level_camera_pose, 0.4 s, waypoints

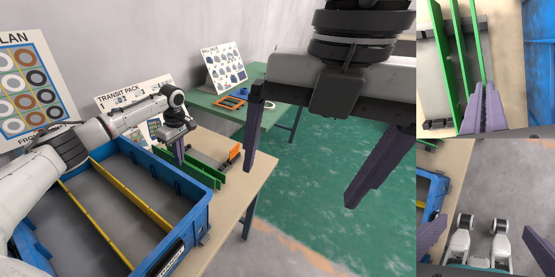R 127 204 186, 0 100 0, 89 0 -47, 128. L -107 478 522, 0 100 1, -60 1 -80, 4. Base. Camera 1292, 0 58 81, 100 0 0
R532551297500600500589500453128 L473619381500600501440501420004 B500500500

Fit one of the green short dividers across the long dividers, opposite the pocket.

L463586376500600501461501408000
